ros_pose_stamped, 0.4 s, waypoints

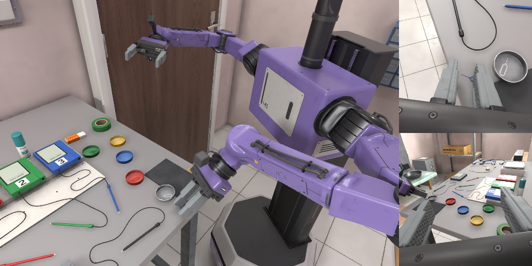R 506 -262 214, 49 87 -7, 87 -48 12, 94. L 496 209 19, 71 10 -69, 11 -99 -3, 24. Camera 607 590 534, -28 -75 -59, -95 32 5
right_pose: {position: {x: 0.5060, y: -0.2621, z: 0.2137}, orientation: {x: -0.608, y: -0.406, z: -0.608, w: 0.310}}
right_gripper: {position: 0.0940}
left_pose: {position: {x: 0.4957, y: 0.2089, z: 0.0191}, orientation: {x: -0.919, y: -0.044, z: -0.390, w: 0.036}}
left_gripper: {position: 0.0239}

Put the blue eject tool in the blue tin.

right_pose: {position: {x: 0.5066, y: -0.2619, z: 0.2135}, orientation: {x: -0.608, y: -0.406, z: -0.608, w: 0.310}}
left_pose: {position: {x: 0.4924, y: 0.2173, z: 0.0179}, orientation: {x: -0.900, y: -0.189, z: -0.379, w: 0.101}}
